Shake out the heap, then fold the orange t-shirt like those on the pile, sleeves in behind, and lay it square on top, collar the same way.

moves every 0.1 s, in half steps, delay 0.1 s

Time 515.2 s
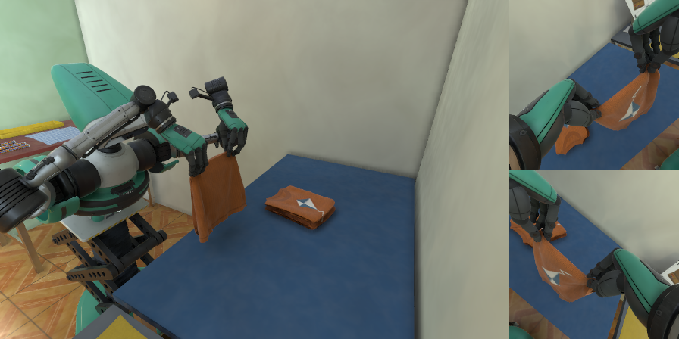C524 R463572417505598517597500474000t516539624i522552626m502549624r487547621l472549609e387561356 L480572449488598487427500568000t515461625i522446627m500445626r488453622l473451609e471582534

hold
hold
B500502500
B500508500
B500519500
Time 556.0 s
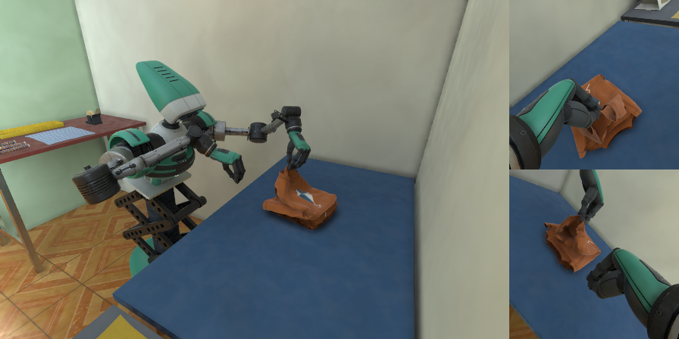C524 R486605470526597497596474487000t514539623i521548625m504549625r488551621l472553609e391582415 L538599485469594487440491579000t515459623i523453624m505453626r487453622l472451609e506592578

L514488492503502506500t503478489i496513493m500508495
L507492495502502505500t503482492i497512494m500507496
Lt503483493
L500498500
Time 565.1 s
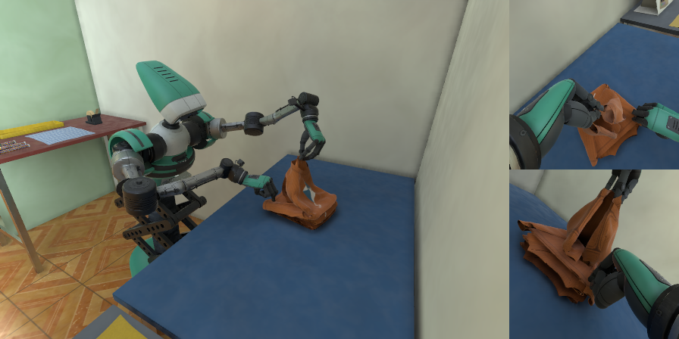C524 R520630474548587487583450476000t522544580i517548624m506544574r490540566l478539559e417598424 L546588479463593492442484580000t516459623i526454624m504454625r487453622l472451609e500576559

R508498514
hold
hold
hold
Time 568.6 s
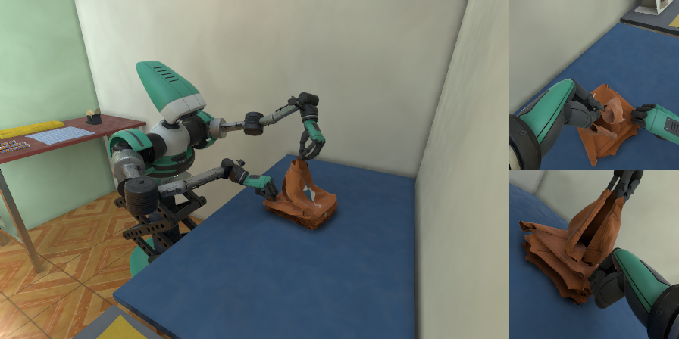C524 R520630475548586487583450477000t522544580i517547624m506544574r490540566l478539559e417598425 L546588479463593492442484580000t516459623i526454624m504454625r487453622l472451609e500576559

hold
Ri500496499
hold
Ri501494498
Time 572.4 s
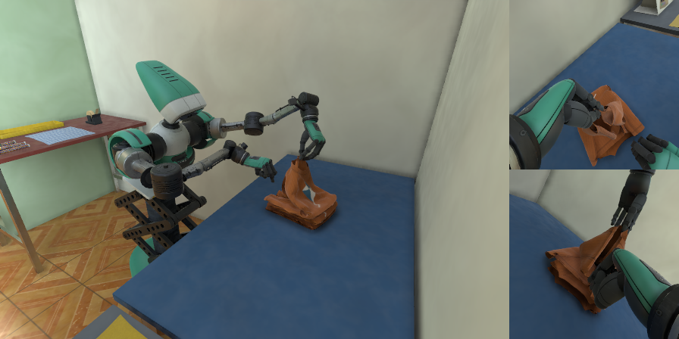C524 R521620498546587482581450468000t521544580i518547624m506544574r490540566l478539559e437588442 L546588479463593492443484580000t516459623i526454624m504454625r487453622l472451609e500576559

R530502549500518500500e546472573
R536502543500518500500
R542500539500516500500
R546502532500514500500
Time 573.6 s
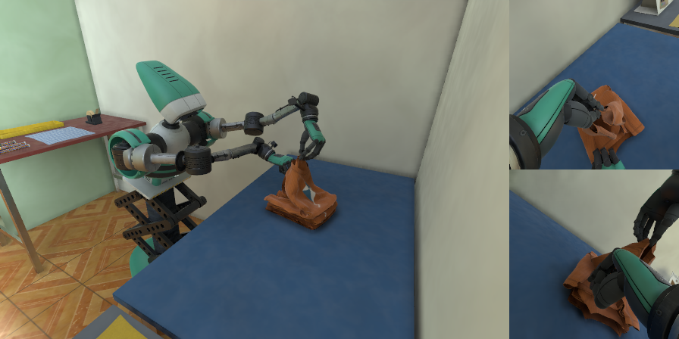C524 R544625508540587470570450449000t521544580i518548625m506544574r490540566l478539559e450587471 L546588479463593492442484580000t516459623i526454624m504454625r487453622l472451609e500576559

R501522494
R498518495
R497512496
R498506499
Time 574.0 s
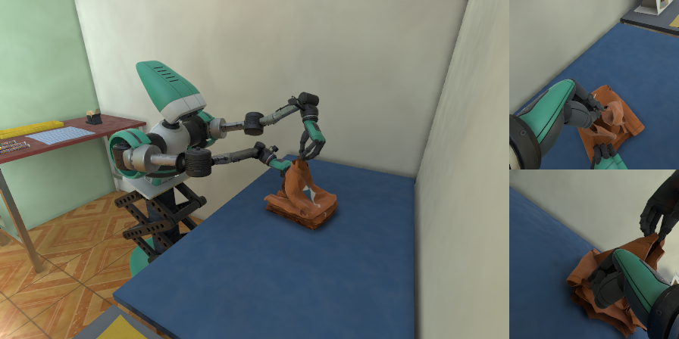C524 R545630506540587470570450449000t521544580i518548625m506544574r490540566l478539559e450590470 L546588479463593492442484580000t516459623i526454624m504454625r487453622l472451609e500576559

hold
hold
Ri499500500
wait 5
R498502499
R496504498
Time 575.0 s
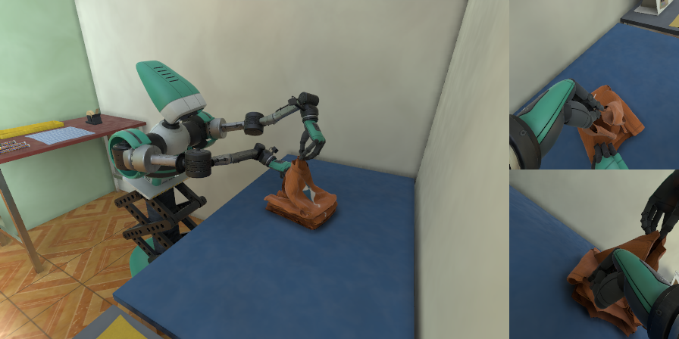C524 R545630506540587470570450449000t521544580i517548625m506544574r490540566l478539559e450590470 L546588479463593492442484580000t516459623i526454624m504454625r487453622l472451609e500576559

R496504495
R494502490
R493502487
R494502485
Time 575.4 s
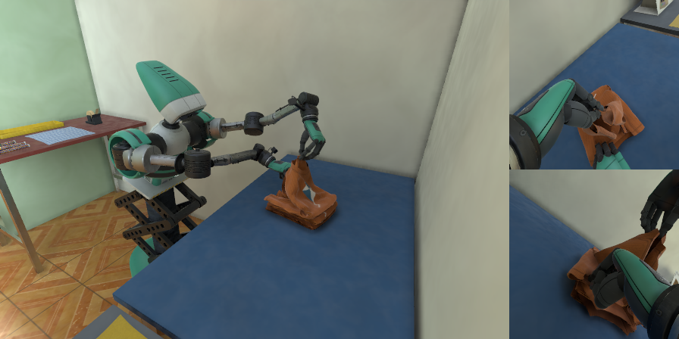C524 R544631505541587471570450449000t521544580i517548625m506544574r490540566l478539559e450590469 L546588479463593492442484580000t516459623i526454624m504454625r487453622l472451609e500576559

R493500487
R493500487
R493502487
R493502487
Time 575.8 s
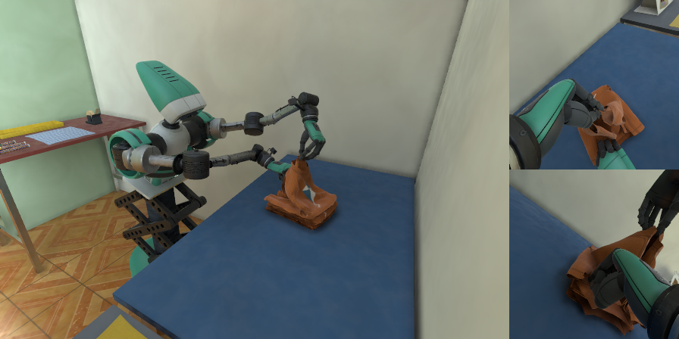C524 R543631503540587471570450449000t521544580i517548625m506544574r490540566l478539559e449590466 L546588479463593492442484580000t516459623i526454624m504454625r487453622l472451609e500576559

R493500487
R493500487
R493502487
R495502488
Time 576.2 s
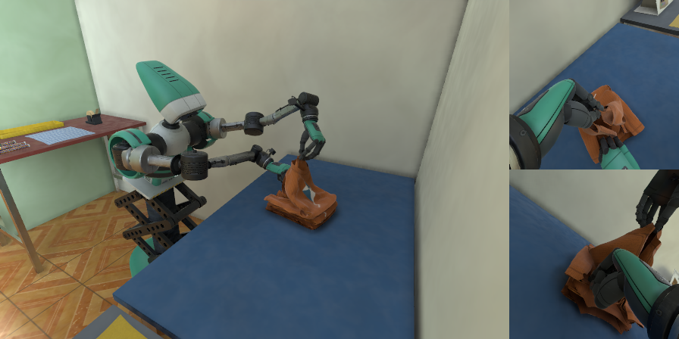C524 R542631501540587471570450449000t521544580i517548625m506544574r490540566l478539559e449589464 L546588479463593492442484580000t516459623i526454624m504454625r487453622l472451609e500576559

R496500491
R497500494
hold
hold
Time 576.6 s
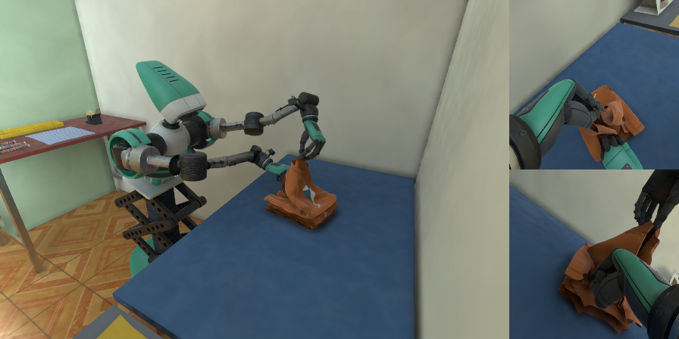C524 R541631499540587470570450449000t521544580i517548625m506544574r490540566l478539559e448589462 L546588479463593492442484580000t516459623i526454624m504454625r487453622l472451609e500576559

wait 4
Ri500499500e498508499
R497502496
R497502494
R495502493
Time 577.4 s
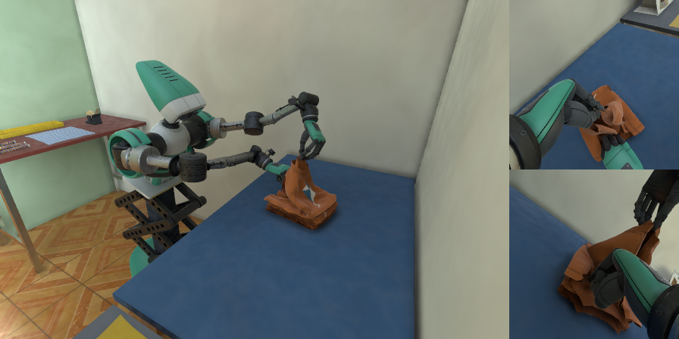C524 R541631499540587470570450449000t521544580i517548625m506544574r490540566l478539559e448590461 L546588479463593492442484580000t516459623i526454624m504454625r487453622l472451609e500576559

R493502492
R491502491
R492502489e497488489
R494502490e498482492
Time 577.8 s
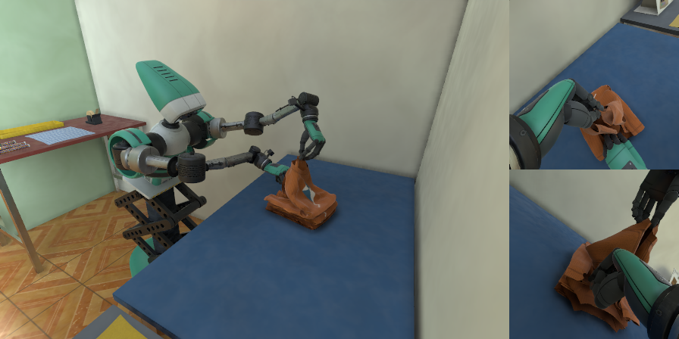C524 R539631497541587471570450449000t521544580i517548625m506544574r490540566l478539559e447589460 L546588479463593492442484580000t516459623i526454624m504454625r487453622l472451609e500576559

R495502493e497482494
Re497490496
hold
hold
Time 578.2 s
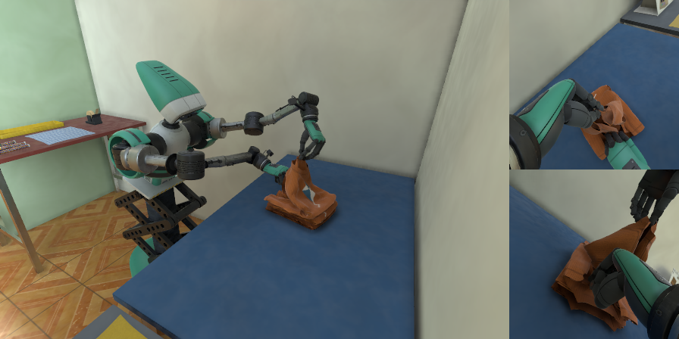C524 R539631497541587471570450449000t521544580i517548625m506544574r490540566l478539559e447587459 L546588479463593492442484580000t516459623i526454624m504454625r487453622l472451609e500576559

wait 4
R498498499
R500492500
R500482500i500498499
R498474504
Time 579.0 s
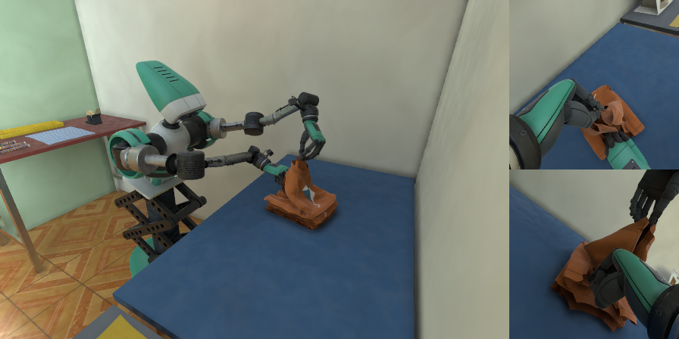C524 R539629496540587470570450449000t521544580i517547624m506544574r490540566l478539559e447586459 L547588479463593492443484580000t516459623i526454624m504454625r487453622l472451609e500576559

R494468506i500501500
R491470509
R482476515 L499500502
R470482525e498478504 L497500501
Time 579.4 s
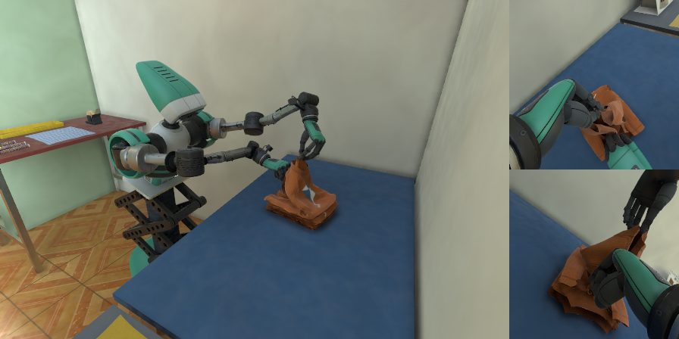C524 R537624498540587470570450449000t521544580i517548624m506544574r490540566l478539559e446583459 L546588479463593492443484580000t516459623i526454624m504454625r487453622l472451609e500576559

R463486530e497468505 L496502503
R457488529500498500500e496470503 L494502503
R456490522500492500500 L492506507498500499500
R458488511500486500500 L489510508
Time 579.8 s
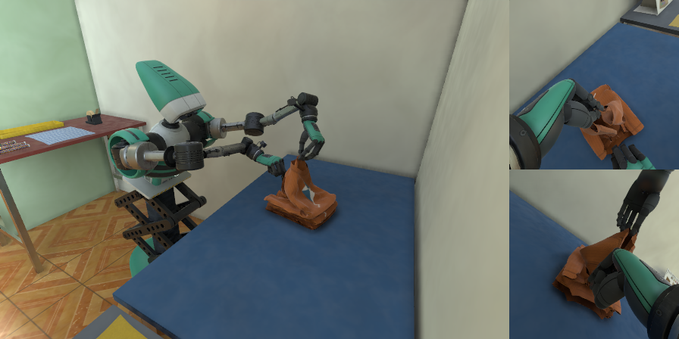C524 R530622503541586471571450450000t521544580i517548624m506544574r490540566l478539559e446579460 L546588480463593492442484580000t516459623i526454624m504454625r487453622l472451609e501577560

R454488500500484500500 L484516512498498499500
R451490494500484500500 L478520515496498498500
R451492489500484500500 L474522518497498496500e514534553
R452496487499486502500 L474524518496498495500
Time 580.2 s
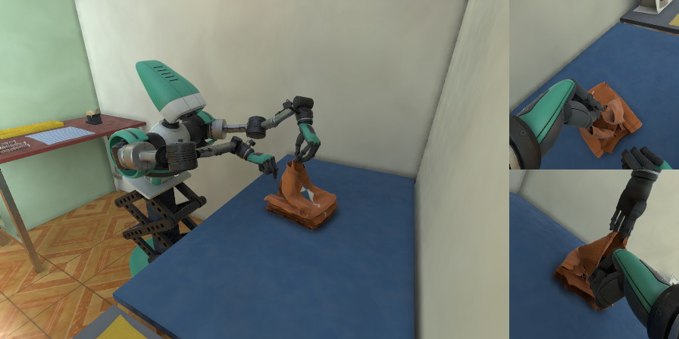C524 R520619503545586476576449459000t521544580i517548624m506544574r490540566l478539559e441575450 L542592483465593490441487580000t516459623i526454624m504454625r487453622l472451609e504584570

R457498483499490502500 L474524518494496490500
R462498482 L476526519492494486500
R470498484 L477524517492492486500
R474500488 L479520513494494490500
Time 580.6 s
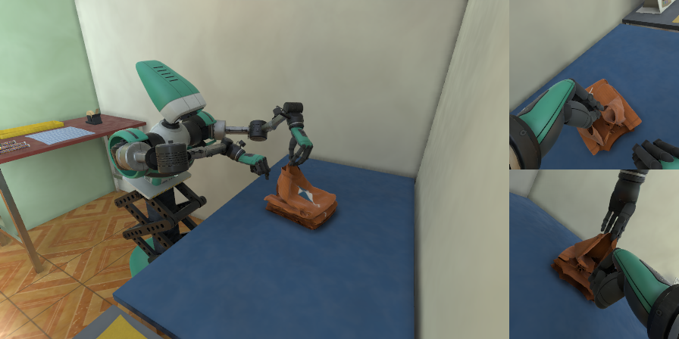C524 R513619500546586478578449463000t521544580i517548624m506544574r490540566l478539559e437574444 L538597485472595485438495578000t516459623i526454624m504454625r487453622l472451609e506590579

R482500490 L484514509497496494500
R489500494 L490508506498498495500i494510496
L496504503
R498500499
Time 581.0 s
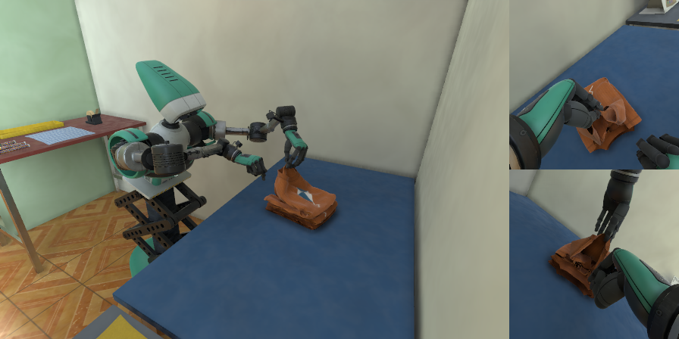C524 R510619499545586478578450463000t521544580i517548624m506544574r490540566l478539559e435574442 L535599487478596481436500577000t515459623i524453624m504454625r487453622l472451609e505594585

Li496511495
Li497512495
hold
hold
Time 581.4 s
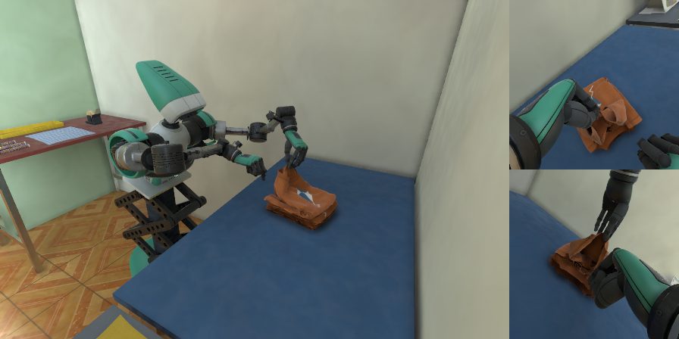C524 R510619499545586478578450463000t521544580i517548624m506544574r490540566l478539559e434574441 L535600487478596481436500577000t513459623i517451625m504454625r487453622l472451609e505594586

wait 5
Ri500499500
Rt509509505i498519504m500500510r500499503
Rt522524508i500554501m498517538r499502523l500498509
Rt530537505i505580483m497565549r496534551l495511533
Rt526542494i507571471m498598522r493588539l485550542
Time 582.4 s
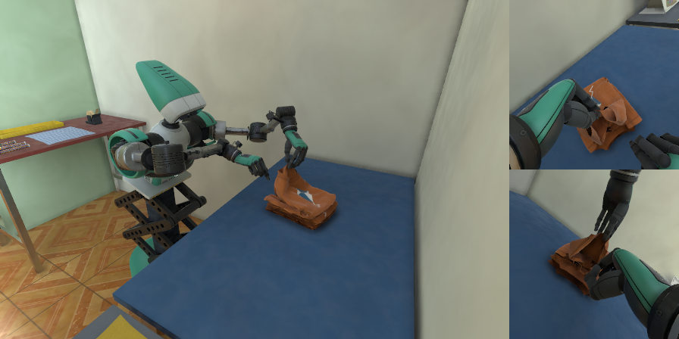C524 R510619499545586478578450463001t543566590i517601625m504563616r489544595l478538573e434574441 L535600487478596481436500577000t513459623i518451625m504454625r487453622l472451609e505594586

Rt514538482i509540475m501589487r494596508l481577520
Rt501524485i506517485r497565483l485567494
Rt499511491m501511492l495530487
Rt497500503i503501499m500487510r500505495l498508493
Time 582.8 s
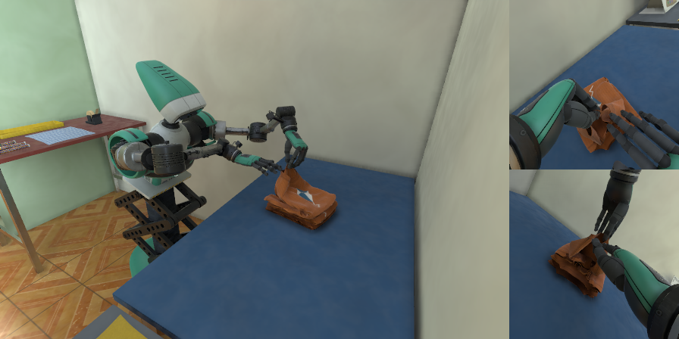C524 R510619499545586478578450463027t557603574i526639602m505650605r483640603l458616592e434574441 L535600487478596481436500577000t513459623i518451625m504454625r487453622l472451609e505594586

Rt498490511i503490509m500438522r501467517l501490507
Rt490483517i503477516m500400490r505415507l510449511
Rt481479515i502481514m501412448r507403464l519423483
Rt480487509i501489507m499455443r505438439l517439456
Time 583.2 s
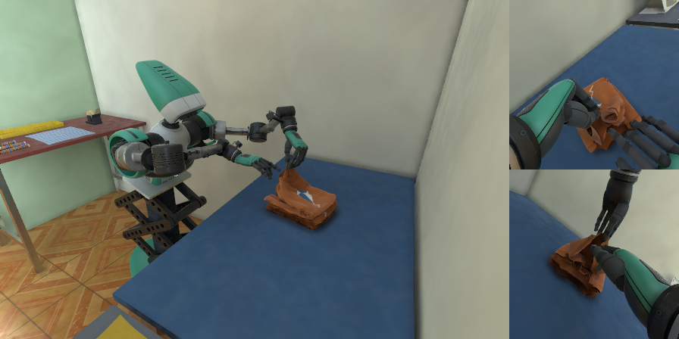C524 R510619499545586478578450463000t546587591i529620617m505548599r488555607l467562601e434574441 L535600487478596481436500577000t513459623i517451625m504454625r487453622l472451609e505594586

Rt486492504i500490505
Rt495497501i500493503
Rt499497500i499495502m500501494r500500495
Ri500497501m500501496r500500498l500500498
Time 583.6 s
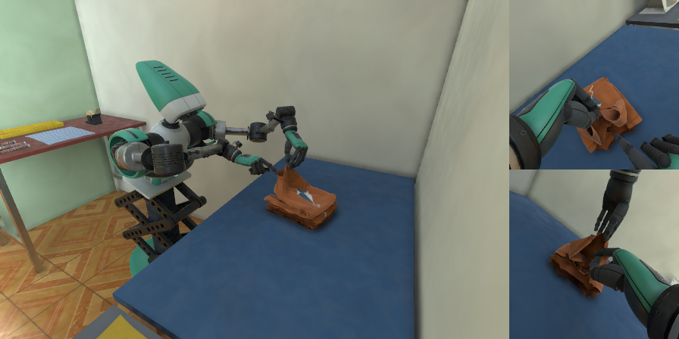C524 R510619499545586478578450463000t533580595i529612621m505539568r490538560l478537558e434574441 L535600487478596481436500577000t513459623i518451625m504454625r487453622l472451609e505594586

hold
R500500500i500499500l500500498
R501502498
R504504497500502500500l500500498
